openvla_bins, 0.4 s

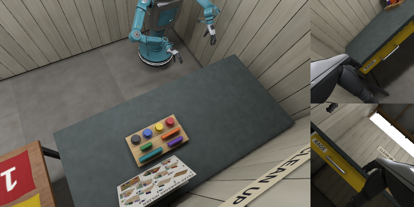R 208 -385 1570, 36 83 42, 44 25 -86, 96, tips 15 -12 123, 21 104 125, 4 106 126. L 475 -568 1533, -2 48 88, -48 -77 42, 96, tips 15 12 123, 21 -101 126, 4 -107 125. Base. Camera 2016, 6 -42 -91

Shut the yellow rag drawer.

done
